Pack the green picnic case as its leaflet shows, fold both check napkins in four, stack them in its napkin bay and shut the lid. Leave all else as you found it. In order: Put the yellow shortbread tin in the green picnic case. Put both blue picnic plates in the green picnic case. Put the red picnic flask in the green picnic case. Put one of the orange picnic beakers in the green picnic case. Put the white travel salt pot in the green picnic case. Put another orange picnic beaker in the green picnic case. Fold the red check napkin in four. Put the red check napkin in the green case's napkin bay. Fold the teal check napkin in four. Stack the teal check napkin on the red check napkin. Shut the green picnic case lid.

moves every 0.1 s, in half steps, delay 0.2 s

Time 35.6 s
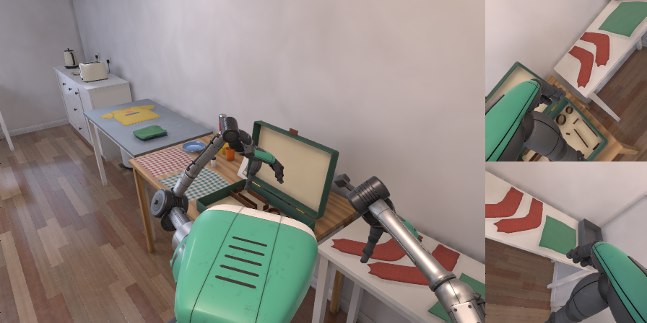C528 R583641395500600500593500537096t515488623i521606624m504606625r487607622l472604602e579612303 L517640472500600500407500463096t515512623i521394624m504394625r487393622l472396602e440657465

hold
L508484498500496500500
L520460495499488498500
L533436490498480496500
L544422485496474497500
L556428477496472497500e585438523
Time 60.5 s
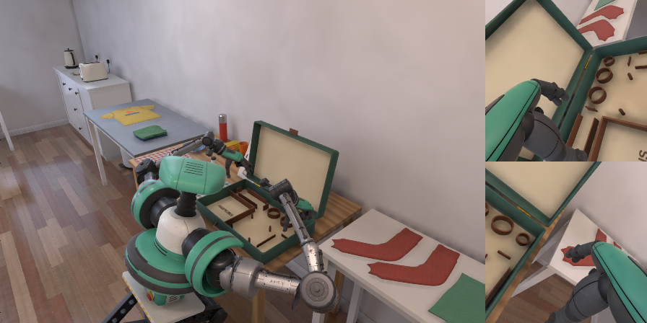C528 R549696492501600500578499563096t515488623i524605624m506606625r490540566l479539560e550682399 L494696582518598498402518510082t515501624i524404626m506405625r490460566l479461560e389691584

B505523500
B507529500
B508534500
B510539500
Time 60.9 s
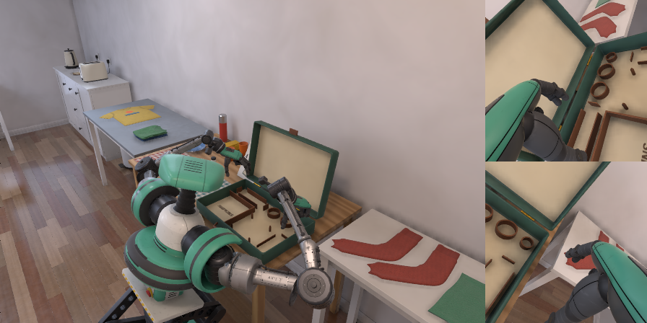C528 R547696497500600500577500563096t515488623i524605624m506606625r490540566l479539560e547682405 L492696588517598499402517509082t515501624i524404626m506405625r490460566l479461560e386691589

B511545500
B512550500
B513555500
B514559500
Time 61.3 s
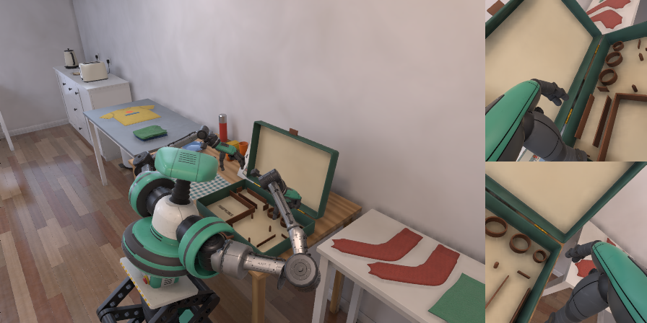C528 R541696509500600500577500563096t515488623i524605624m506606625r490540566l479539560e540682420 L486696600517599499402517510082t515501624i524404626m506405625r490460566l479461560e379691604

B515563500
B515566500
B516568500
B516570500
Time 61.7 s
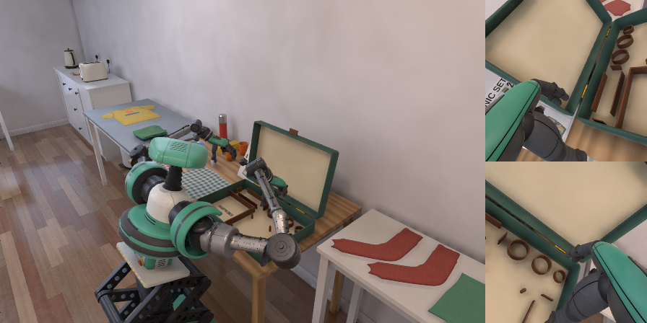C528 R529696535500600500577500563096t515488623i524605624m506606625r490540566l479539560e529682443 L474696625517598499402517509082t515501624i524404626m506405625r490460566l479461560e368691627

B517572500
B517574500
B518575501
B517575501
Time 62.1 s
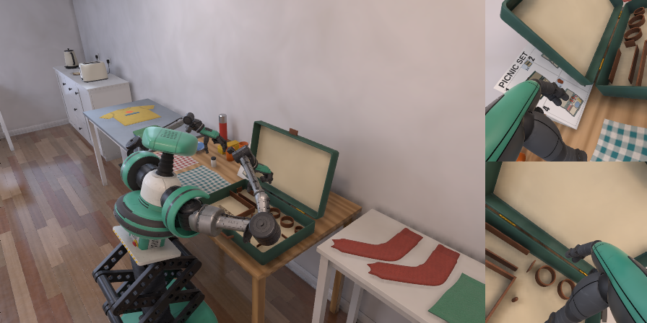C528 R516696561500600500577500563096t515488623i524605624m506606625r490540566l479539560e516682470 L461696652517598498402517509082t515501624i524404626m506405625r490460566l479461560e355691654

B517574500
B517573500
B517571500
B516569500
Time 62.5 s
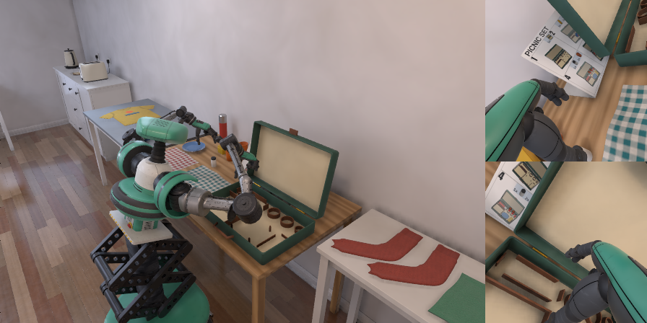C528 R501696591500600500577500563096t515488623i524605624m506606625r490540566l479539560e502682499 L446696682517598498402517509082t515501624i524404626m506405625r490460566l479461560e340691683

B516567500
B515564500
B514561500
B513557501
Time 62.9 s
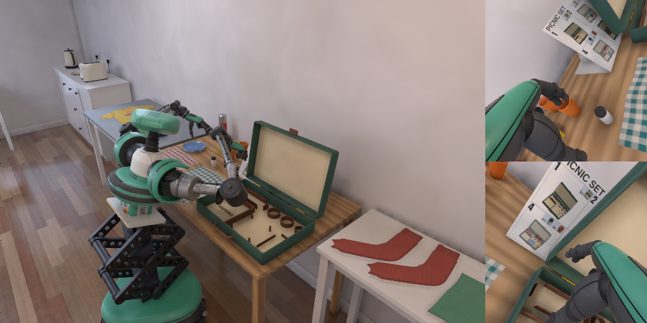C528 R488696618500600500577500563096t515488623i524605624m506606625r490540566l479539560e489682526 L433696708517598498402517509082t515501624i524404626m506405625r490460566l479461560e327691710

B513552501
B511547500
B510542500
B509537500
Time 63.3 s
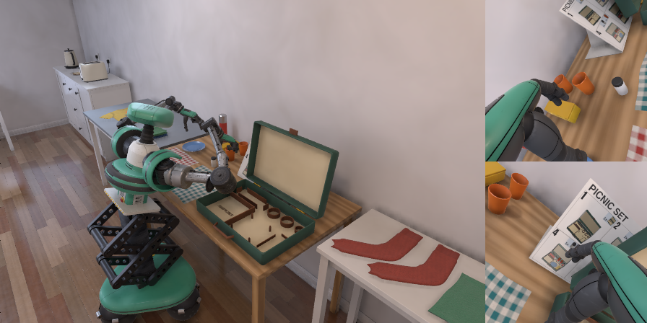C528 R477696640500600500577500564096t515488623i524605624m506606625r490540566l479539560e478682548 L422696731517598498402518509082t515501624i524404626m506405625r490460566l479461560e316691732

B508531500
B506526500
B504520500
B503513500
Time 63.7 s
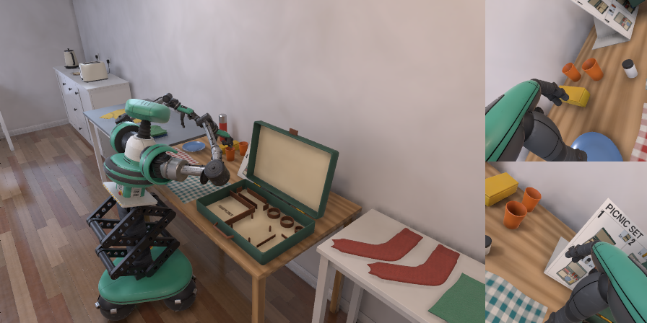C528 R470696655500600500577500563096t515488623i524605624m506606625r490540566l479539560e471682563 L415696746517598498402517509082t515501624i524404626m506405625r490460566l479461560e309691747

B501506500
hold
hold
hold
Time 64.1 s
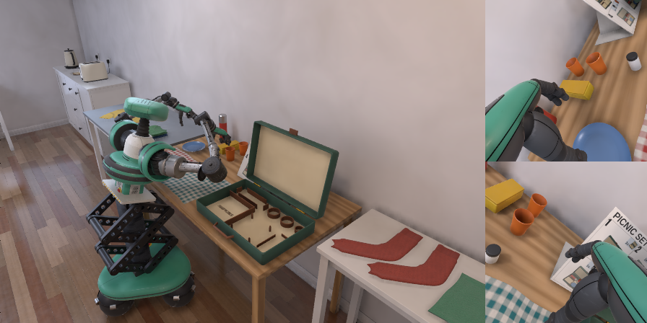C528 R467696661501600500577500564096t515488623i524605624m506606625r490540566l479539560e468682568 L412696751517598498402518509082t515501624i524404626m506405625r490460566l479461560e306691752

hold
hold
hold
L504500498500502500500
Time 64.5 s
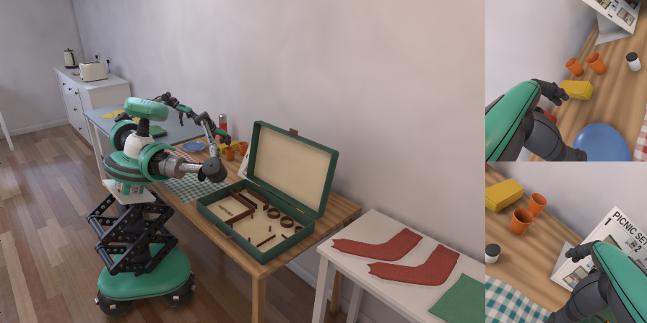C528 R467696660500600500577500564096t515488623i524605624m506606625r490540566l479539560e468682568 L412696751517598498402517509082t515501624i524404626m506405625r490460566l479461560e306691752

L526506498505510497500
L550516498509518496500
L570522497512524492500
L581526498514528491500
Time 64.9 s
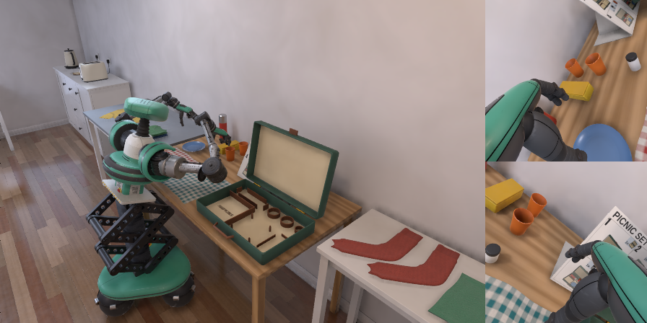C528 R467696660500600500577500564096t515488623i524605624m506606625r490540566l479539560e468682568 L414696751518598499402518512082t515501624i524404626m506405625r490460566l479461560e308692753

L585528496515532490500
L587526495515532490500
L586526498515532490500
L586526498515530490500
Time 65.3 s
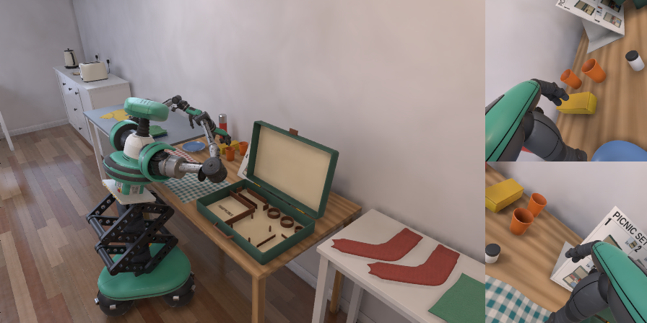C528 R467696660500600500577500563096t515488623i524605624m506606625r490540566l479539560e468682568 L430702751523597504408521533082t515501624i524404626m506405625r490460566l479461560e323697755

L586528498517530489500
L586528498517532489500e580506486
L587528500515532490500e580502481
L585528501515530490500
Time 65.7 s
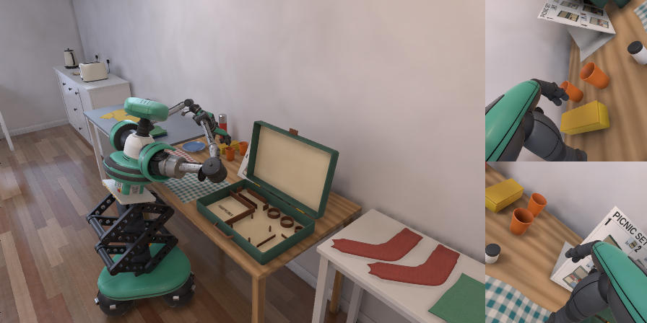C528 R467696660500600500577500563096t515488623i524605624m506606625r490540566l479539560e468682568 L449708751530595508419521555082t515501624i524404626m506405625r490460566l479461560e341701755

L576528501515526490500
L561522501512522492500
L535512503506514495500
L512502501
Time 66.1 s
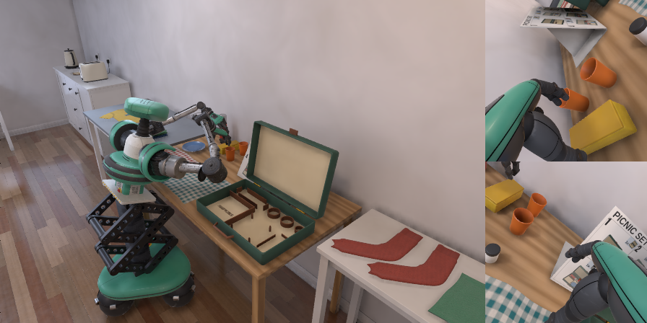C528 R467696660500600500577500563096t515488623i524605624m506606625r490540566l479539560e468682568 L466714751538592511435518574082t515501624i524404626m506405625r490460566l479461560e358701750

hold
hold
hold
hold
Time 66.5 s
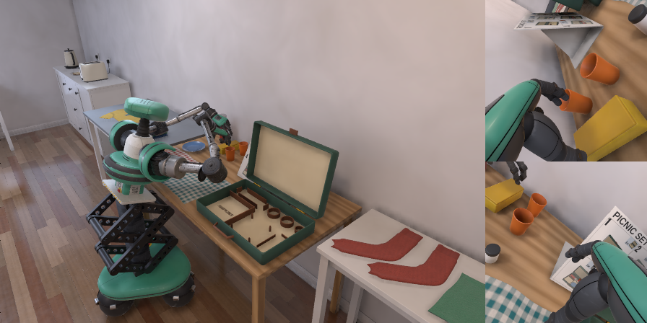C528 R467696660500600500577500564096t515488623i524605624m506606625r490540566l479539560e468682568 L471716751540591511440517578082t515501624i524404626m506405625r490460566l479461560e363701748

hold
L498498501
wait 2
L500498500
hold
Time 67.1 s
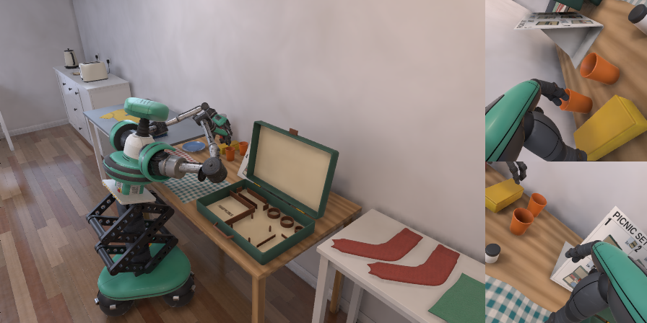C528 R467696660500600500577500564096t515488623i524605624m506606625r490540566l479539560e468682568 L471716751540591511440517578082t515501624i524404626m506405625r490460566l479461560e363701748

L502510499
L504532500
L506552499
L507556501
L507554501
L508550503
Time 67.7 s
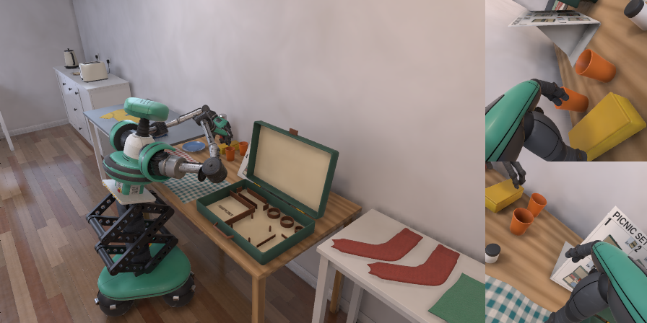C528 R467696660500600500577500564096t515488623i524605624m506606625r490540566l479539560e468682568 L472722751540591511440517578082t515501624i524404626m506405625r490460566l479461560e363704747

L510546502
L510542502
L507532501
L502516499
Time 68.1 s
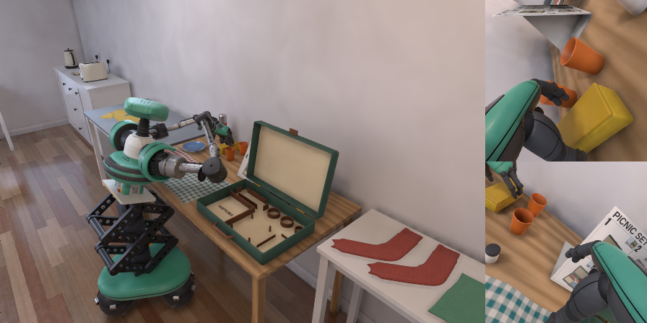C528 R467696660500600500577500563096t515488623i524605624m506606625r490540566l479539560e468682568 L474733752540591511440517578082t515501624i524404626m506405625r490460566l479461560e364708745

Le495496503
hold
Lt500494500i500505500m500506500
Lt500489500i500510500m500511500
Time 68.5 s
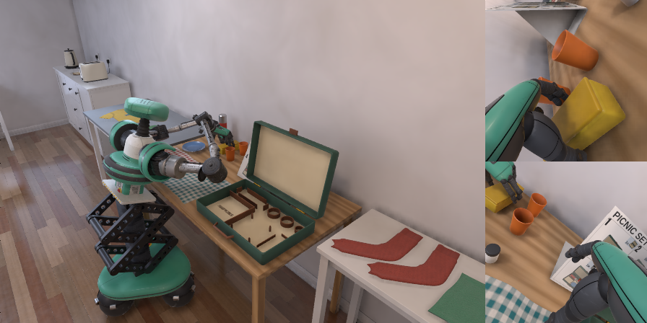C528 R467696660500600500577500564096t515488623i524605624m506606625r490540566l479539560e468682568 L474737752540591511440517578082t515501624i524404626m506405625r490460566l479461560e364709745

Lt500488500i500511500m500512500
Lt500488500i500511500m500511500
Lt500496500i500504500m500505500
Lt500502500i500505500m500499500
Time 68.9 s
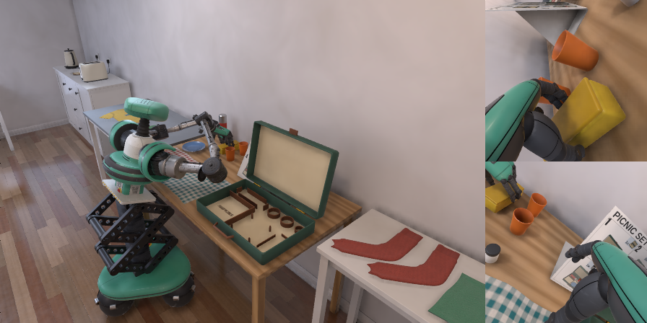C528 R467696660500600500577500564096t515488623i524605624m506606625r490540566l479539560e468682568 L474737752540591511440517578063t515492624i524414626m506415625r490460566l479461560e364709745

Lt500493500i500503500m500504499r500500499l500500499
Lt501483498i499507499m500508498r500500497l500500497
Lt501474497i499509499m500512498l501500497
Li499510499r500500497
L500498500t502475496i499512499m500513498r500500497l501499498
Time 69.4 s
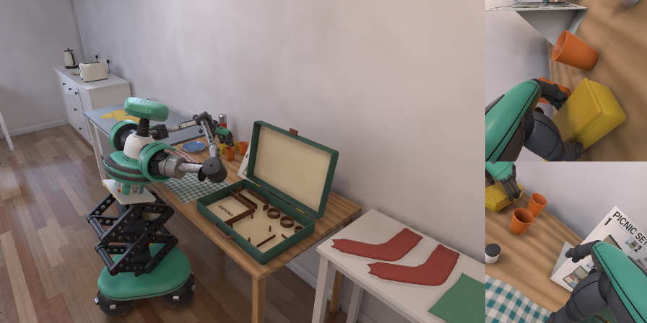C528 R467696660500600500577500564096t515488623i524605624m506606625r490540566l479539560e468682568 L474737752540591511440517578057t515490624i524419626m506417625r490460565l478461559e364709745

Ll501500498
Lr500500497l500500498
Lr500500497l500500498
hold
R495506512501506502500t500505501i500491501m500494500 L500484500r500499497l500499498
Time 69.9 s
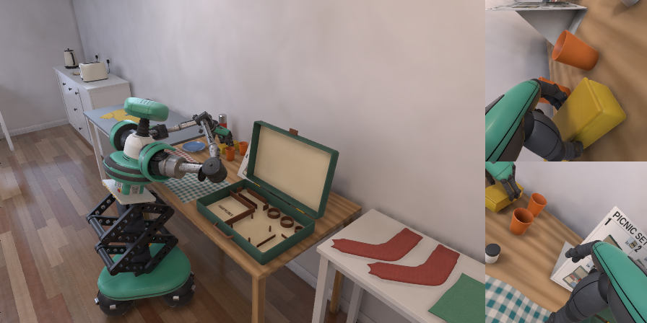C528 R467696660500600500577500564096t515488623i524605624m506606625r490540566l479539560e468682568 L474737752540591511440517578055t515488625i524419626m506417625r490460561l479460555e364709745

R487520533502518508500t500511501i500486501m500489500 L500460500
R481532552502528513500t500511501i500486500m500488500 L487440504
R477536562501534515500t500512500i500489500m500488500 L464436513r499499499l500499498
R476534565502536517500t500512500i500488500m500488500 L438442524
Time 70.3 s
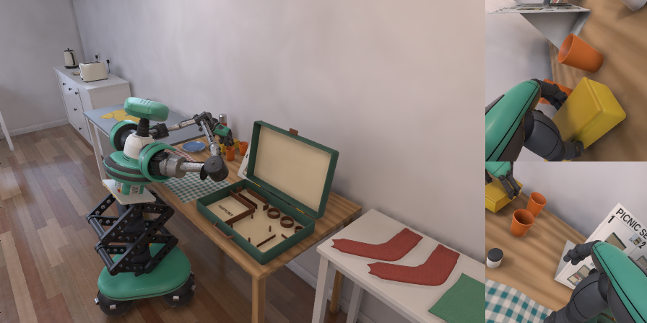C528 R465699665497600501582502557085t515496624i524594626m506598625r490540566l479539560e469682572 L474732752540591511440517578055t516488625i524419626m506418625r490459557l479459552e365708745

R475532568502536517500t500512500i500487500m500488500e513496587 L416446532
R478528569501534515500t500513500i500488500m500488500e506480581 L402454537t500476496r500499499
R480522572503534514500t500511500i500488500m500488500e499464576 L399458538
R480520572503536516500t500510500i500488500m500488500e495468576 L399462538
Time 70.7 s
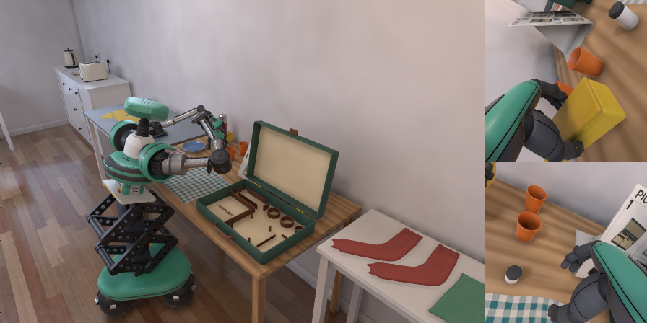C528 R460706679485599504593513534056t515510624i524578625m506583625r490540566l479539560e474683590 L460720757541591511440517578055t516488625i524419626m506418625r490458557l478458551e355705750

R478516573503536516500t500509500i500495500m500488500e490470576 L399458540
R477514571503536514500t500510500i500495500m500495500e486474576 L399460538
R477510571503536514500t500508500m500495500e481478576 L399460538
R472510571503536516500t501507498i499493498m500495498r500500499l500500499e477480576 L399462538
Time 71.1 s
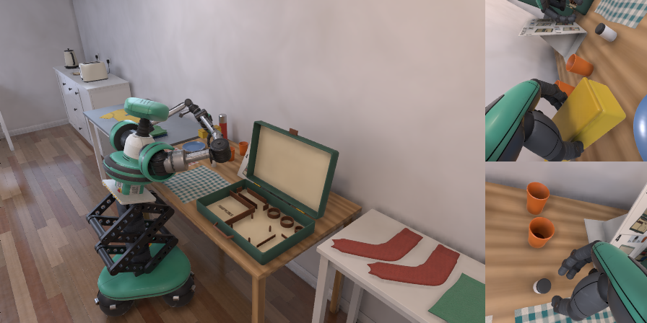C528 R455710694476597510597523509030t515522624i524567625m506568626r490540566l479539560e473676606 L439712765541591511440518578055t516488625i524419626m506418625r490458556l478458551e338703754

R471510572503534516500t500501500i500499500m500498500r500500499e473482573 L399464538
R470510570503534516500t500505499i500498499m500498499e472496574 L407466537
R468510567503536516500t501516496i499493499m500493498r500501498l500501498e470502570 L420468532
R465514566502536517500t499500500i500501500m501500500r500500501l500500501 L443480521
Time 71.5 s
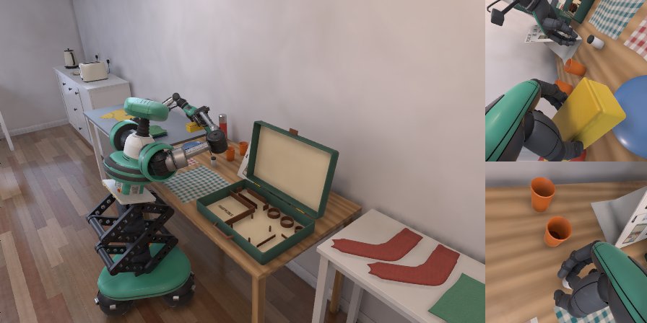C528 R449713710469593518593534485019t516529624i523563625m506564625r490540565l479539559e468672622 L418704773541591511440518578055t516488625i524419626m506418625r490458556l478458551e322700755

R463514565501534515500m500502501l500500501 L471490510
R460514564503534514500
R457514563503536516500t500496501
R457518563503536516500 L502498499
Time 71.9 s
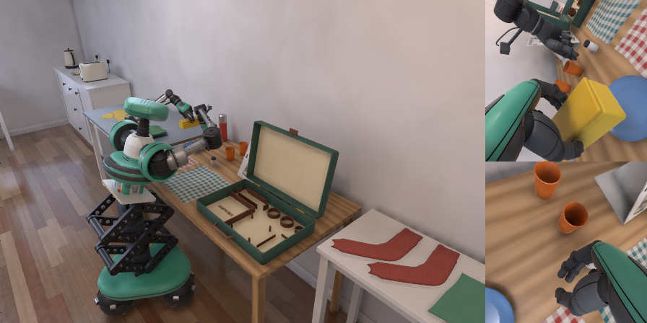C528 R441715724464589527582544462016t515532623i523563625m506564625r490540566l479539560e461673637 L409701777541591511440518578055t516489625i524419626m506418625r490458556l478458551e315698754

R455518562503536516500e450506553
R455518558503534516500e449496547
R457516554504532513500e451500542
R468512540503524510500e460504533
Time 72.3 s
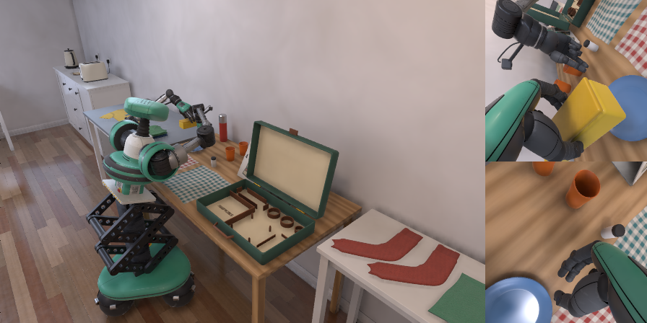C528 R432719738463585538563553444020t515529624i523564625m506564625r490540566l478539560e451676650 L409701777541591511440518578055t516489625i524419626m506418625r490458556l478458551e315697754

R485506519
R497500504 L499496498502500499500
hold
hold
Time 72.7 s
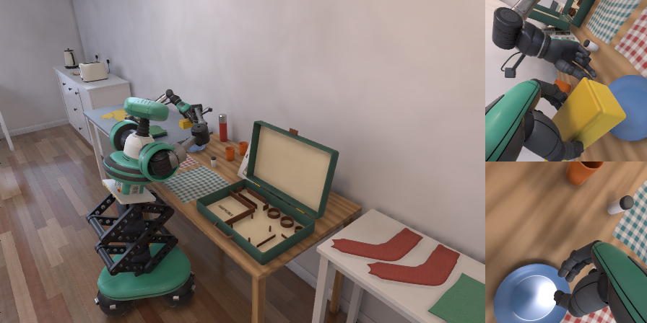C528 R427721745464582544552557436020t515529624i523564625m506564625r490540566l478539560e442676657 L409701777541591511440518578055t516489625i524419626m506418625r490458556l478458551e315697754

R501524497
R504548494
R505564491
R505562491
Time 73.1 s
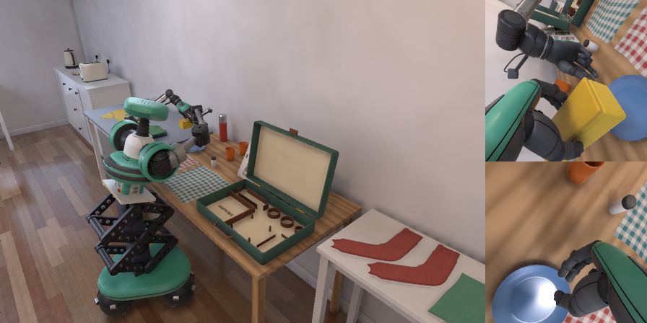C528 R427725745464582544552557437020t515529624i523564625m506564625r490540566l478539560e443677657 L409701777541591511440517578055t516489625i524419626m506418625r490458556l478458551e315697754

R502552495500502500500
R501540497
R500532500
R498530501
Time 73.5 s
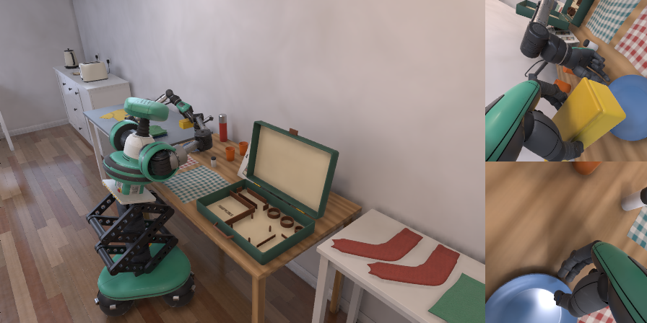C528 R427737743464582545552557436020t515529624i523564625m506564625r490540566l478539560e446683655 L409701777541591511440517578055t516489625i524419626m506418625r490458556l478458551e315697754

R493518508
R488508512
R487506511
Rm501503501
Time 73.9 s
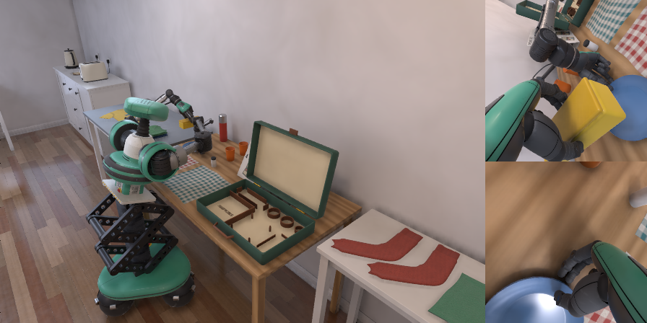C528 R427741744464582544552557436019t515529624i523564625m506562624r490540566l478539560e446686656 L409701776541591511440517578055t516489625i524419626m506418625r490458556l478458551e315697754

R497504504m501504502
Rt500505500i500497500m500498501
hold
Ri500497501m500497501
Rt500504500i500497501m500497501
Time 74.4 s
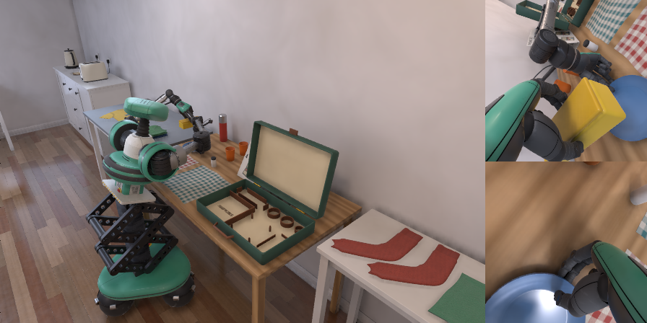C528 R426741745464582544552557436017t515530624i523563625m506562625r490540566l478539560e444686657 L409701776541591511440517578055t516489625i524419626m506418625r490458556l478458551e315697754

Rt500504500i500496500m500502500
Rt500504500i500495500m500503500
Rt500504500i500494500m500503500
Rt500501500i500499500m500501501
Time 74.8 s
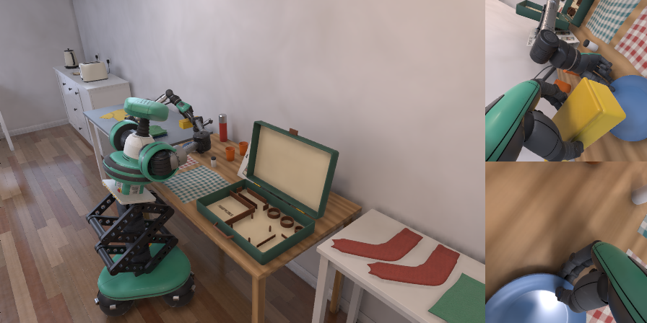C528 R426742745464582544552557436007t515536624i523558626m506557625r490540566l478539560e444687657 L409701777541591511440517578055t516489625i524419626m506418625r490458556l478458551e315697754

Rt501507497i499497498m500497499r500500499l500500499 Lt499476496i500511499r500499500
Rt502517493i498493496m500493497r500500497l501500497
Rt503525488i497488494m499489494
Rt503525489i498487495m499489495r500500497l501501497
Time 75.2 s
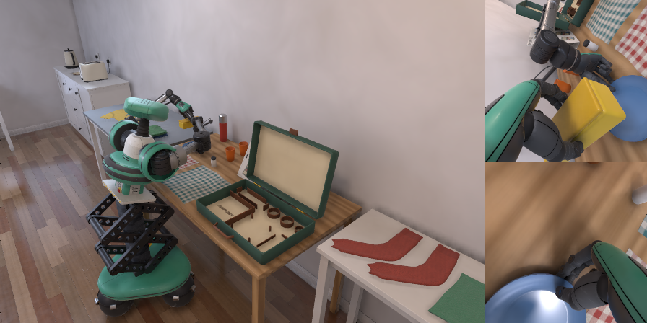C528 R426742745464582544552557436005t515537624i524556626m506558624r490540566l478539560e444687657 L409701777541591511440517578055t515488625i524419626m506418625r490457556l478458551e315697754

Ri498487495m499489495r500500497l501501497
Rt503523490r500500497
Ri497487494r500500497l500500498
R500490500r500500497l500500498
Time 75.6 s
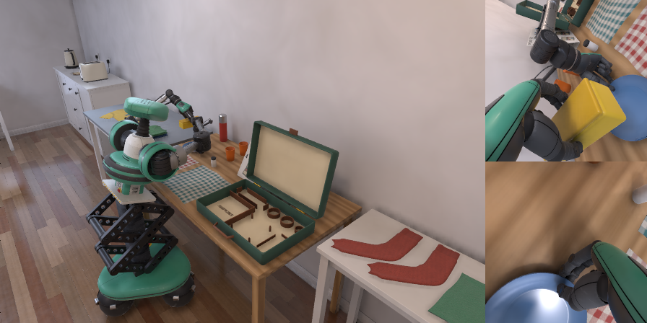C528 R426742745464582544552557436001t515540623i524556625m506557624r490540562l479540556e444687657 L409701777541591511440517578055t514488624i525419626m506417626r490457556l478458551e315697754

R500470500l500500498e499478498 Lt502476496
R500450500m500489494r500501498l500501498
R499444498
R499436498r500501499l500501499
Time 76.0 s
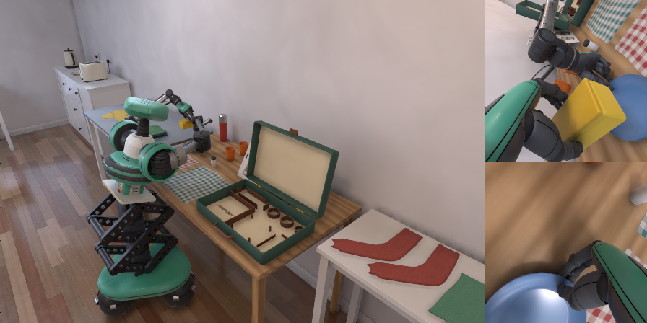C528 R426740746464582545552557436001t515540623i523556625m506557624r490540559l479540553e444685657 L409701777541591511440517578055t514488624i525419626m506417626r490457556l478458551e315698754

R499422498t503523489i498488495m499490495r499501499l500501499
R503412492500496500500t503524489m499491496e495452494
R508412480500492500500r500501499e505444482
R521428456500486500500t503525488i498490496r500501499e532452460 L506498484
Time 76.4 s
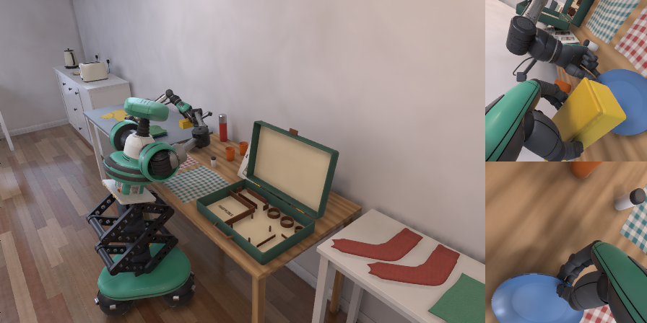C528 R426728745464582544552557436000t515540624i523555624m507555623r490541557l479541552e443679657 L409701777541591511440517578055t515488625i525419626m506417626r490457556l478458551e315698754

R535454425501474502500r500502499e566470434 L516498459
R547474401501466502500 L528498431e493498499
R552482392501464502500 L536500409e496500500
R550482393500464500500 L539496398e504500500
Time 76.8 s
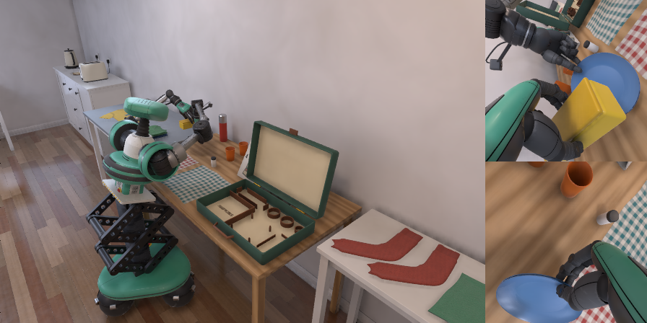C528 R429712739461582541557557440001t515539624i524554624m506555623r490542556l478542551e449669649 L410701775541591511440518578055t515488625i525419626m506417626r490457556l478458551e314698754

R547484395500462500500 L540498396e514504502
R547486395498462501500 L540496396e522504505
R548490394498462501500 L539500397
R551488395498462501500 L540498396
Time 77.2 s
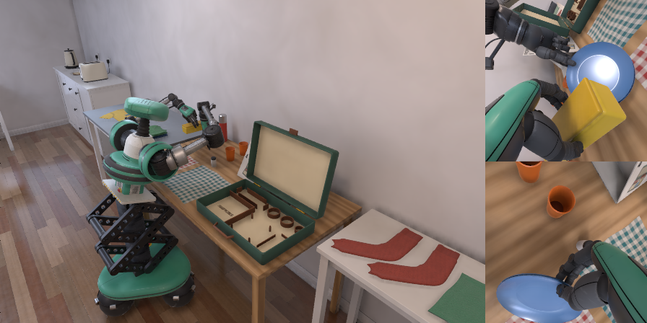C528 R440708715451582529571557460001t515539624i524554624m506556623r490543556l478542551e464668629 L419701754541591512440517578055t515488625i525419626m506417626r490457556l478458551e315698754

R551488395500464500500 L540496396t502476496i498512499
R549488396500464500500 L539498397
R547488395498462501500e508510403 L539498397
R548488397498462501500 L539498398
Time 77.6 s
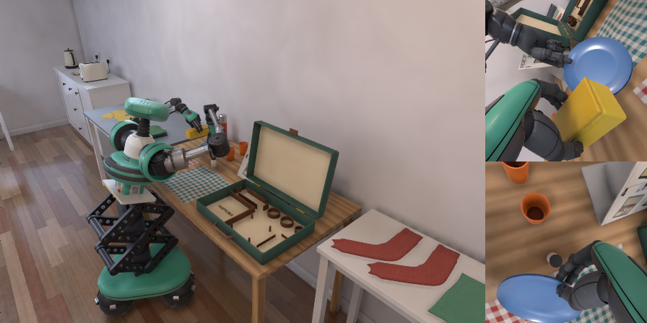C528 R450706693445582515579557479001t515539624i524554624m506556623r490543556l478542551e472671608 L428701732541591512440517578055t515489625i524419626m506417626r490457556l478458551e323699755

R548488397498464501500 L539498398e572494496
R548488397500464500500 L539498398e576490492
R548486397500464500500 L539498398e582490486
R548488397497464499500 L536498405e578492482
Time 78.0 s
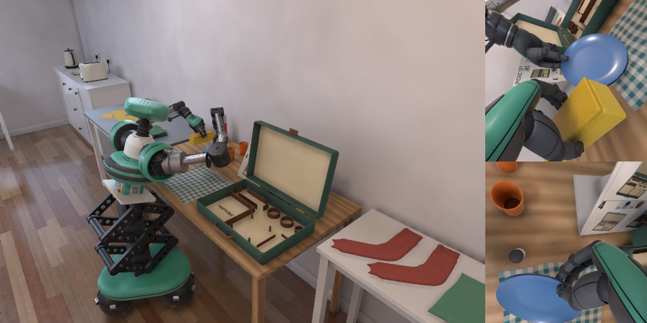C528 R459704673443582502582557498001t515539624i524554624m506556623r490543556l478542551e472674588 L436701713541591512440517578055t516489625i524419626m506418626r490457556l478458551e338699755

R546488398497462499500t504525488 L531498418e568492480
R546486398500462500500 L522498445e546492484
R546488398500464500500 L508500476
R544486398498464501500t503525488 L500498496
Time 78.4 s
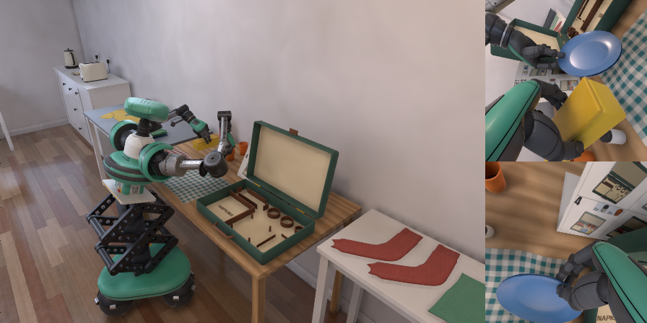C528 R471701648445582485579557522001t515539624i524554624m506556623r490543556l478542551e468678570 L445701691541591512440517578055t516489625i524419626m506418626r490457556l478458551e354697752

R544486398498464501500
R542488404498466501500
R537488415499470498500e473502462
R525492441499478498500e479496475 Le496496500
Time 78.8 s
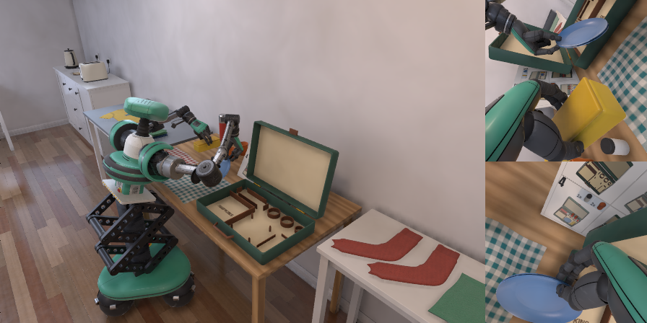C528 R481699626450582471570557542001t515539624i524554624m506556623r490543556l478542551e462681557 L446701688541590511440517578055t516489625i524419626m506418626r490457556l478458551e356697751

R511494472500488500500
hold
hold
hold
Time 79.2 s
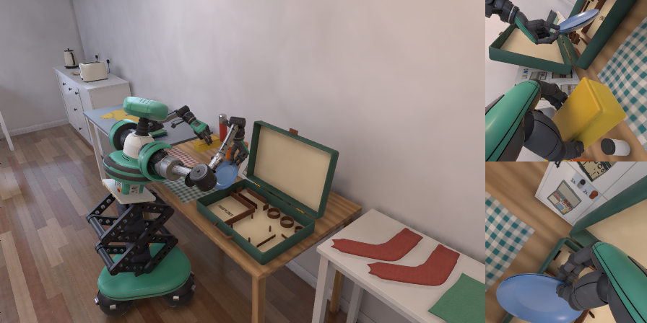C528 R487698613456582464563557553001t515539624i524554624m506556623r490543556l478542551e457681551 L446701688541590511440517578055t516489625i524419626m506418626r490457556l478458551e356696751

hold
hold
hold
Lt500476496i500511499
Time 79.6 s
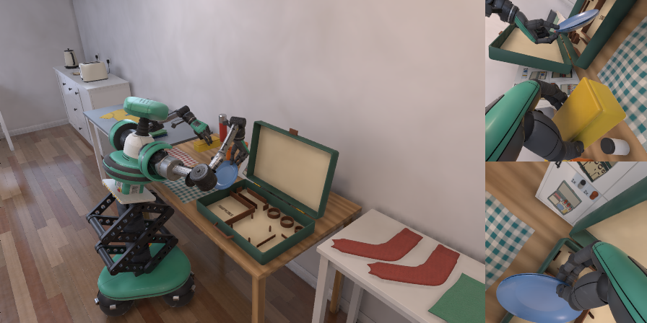C528 R487698613456582464563557553001t515539624i524554624m506556623r490543556l478542551e457681551 L447701688541590511440517578055t516489625i524419626m506418626r490457556l478458551e356696751

hold
B500499500
B499497500
B499496500
